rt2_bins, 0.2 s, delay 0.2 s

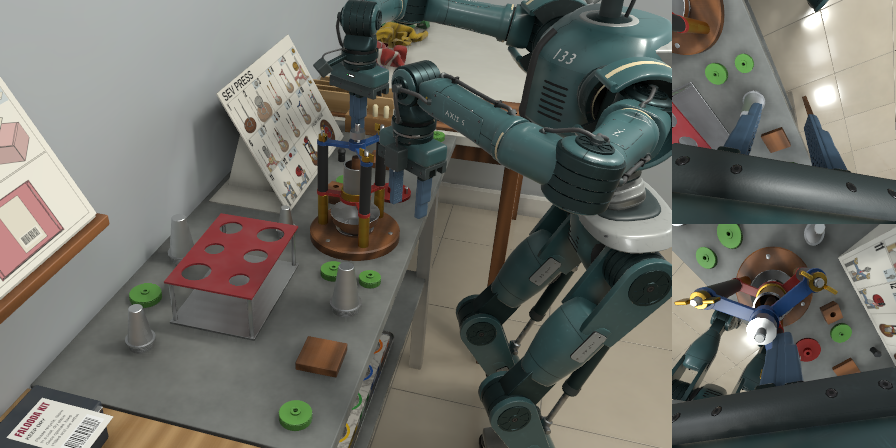R 472 -43 242, 0 0 -100, 70 -72 1, 0. L 411 233 222, 0 0 -100, -57 82 0, 50. Base. Camera 597 1271 828, -5 -85 -53, -100 6 1

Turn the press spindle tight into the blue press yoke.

0 128 141 127 128 128 131 255 128 128 128 128 128 128 140 128 128 128
